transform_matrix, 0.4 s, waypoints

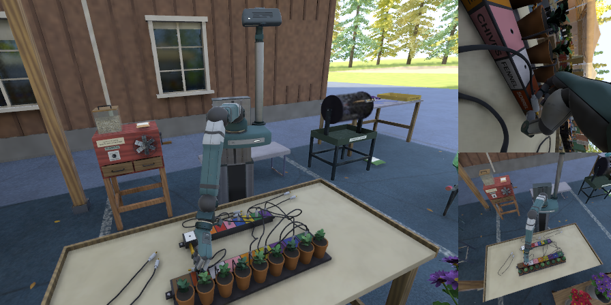R 712 -258 36, 16 -51 -85, 97 23 4, 18, tips 17 23 106, 17 68 108, 7 43 74. Base. Camera 1317 -181 712, -93 10 -37, 13 99 -5
matrix: -0.176 0.972 0.159 0.712 0.829 0.233 -0.509 -0.258 -0.532 0.042 -0.846 0.036; gripper: 0.018; thumb: 0.017 0.023 0.106; index: 0.017 0.068 0.108; middle: 0.007 0.043 0.074
base: 0.000 0.000 0.000

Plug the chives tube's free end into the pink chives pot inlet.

matrix: -0.209 0.965 0.156 0.718 0.808 0.260 -0.528 -0.261 -0.551 0.015 -0.835 0.035; gripper: 0.014; thumb: 0.017 0.026 0.105; index: 0.017 0.066 0.107
